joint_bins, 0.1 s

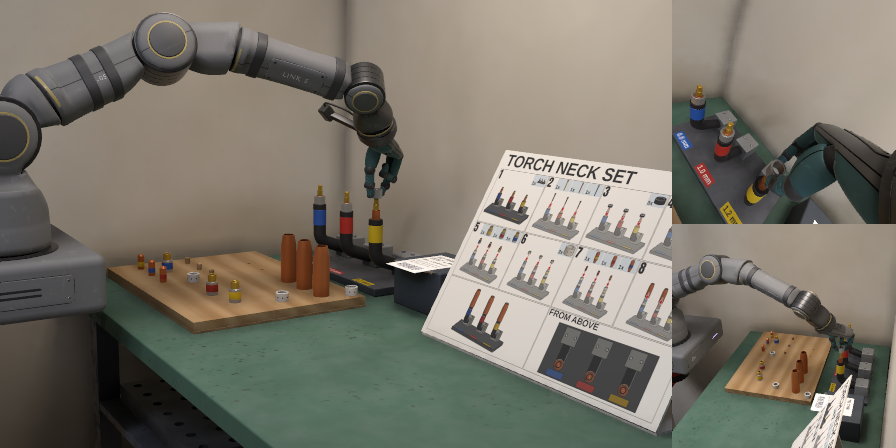R joints -1 57 -22 52 57 53 -45, 681 4 175, -7 25 -97, 96 27 0, 8, tips 13 24 104, 13 52 105, 5 38 53. Torso joints 572. Base. Camera -169 -1265 396, 51 84 -18, 86 -52 1

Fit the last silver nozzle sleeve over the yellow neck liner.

129 130 129 127 128 127 127 0 128 128 128 128 128 128 128 128 128 128 128 128 128
